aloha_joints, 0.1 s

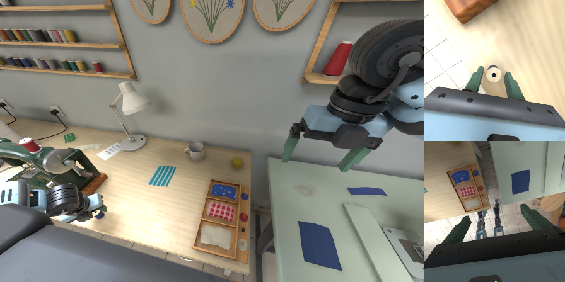R joints 108 35 -64 111 -78 115 -101, 402 -158 412, 0 0 -100, 0 -100 0, 110. L joints 76 94 -106 114 -131 47 -92, 284 547 39, 18 20 -96, 72 -69 -1, 46. Torso joints 481. Base. Camera 142 19 652, 74 17 -65, 22 -97 0
[1.329, 1.633, -1.844, 1.988, -2.287, 0.813, -1.607, 0.42, 1.882, 0.619, -1.109, 1.939, -1.359, 2.004, -1.768, 1.00, 0.481, 0.000, 0.000, 0.000]

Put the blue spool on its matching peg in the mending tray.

[1.322, 1.619, -1.848, 1.973, -2.296, 0.802, -1.596, 0.42, 1.882, 0.620, -1.109, 1.939, -1.359, 2.004, -1.768, 1.00, 0.481, 0.000, 0.000, 0.000]
